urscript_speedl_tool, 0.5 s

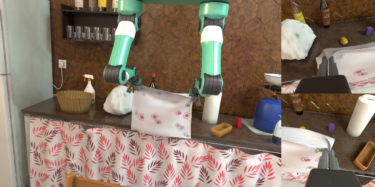R 359 342 1267, 10 60 80, 99 1 -12, 2. L 4 312 1338, 22 60 77, 96 0 -27, 2. Base. Camera 602, 2 25 97, 100 -7 0

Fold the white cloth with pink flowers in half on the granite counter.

speedl(in_tool([0.077, 0.010, 0.126, -0.02, 0.25, -0.01]), a=5) # right
rq_move(253) # right
speedl(in_tool([0.076, -0.012, 0.125, 0.01, 0.25, 0.00]), a=5) # left
rq_move(254) # left
set_base([0.000, 0.000, 0.000])
